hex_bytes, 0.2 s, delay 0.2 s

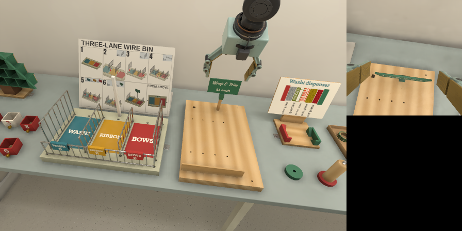R 241 415 700, 5 91 42, 99 0 -11, 145. Camera 603, 4 68 73, 100 -6 0

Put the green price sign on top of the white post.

79A8018D58008008002D8
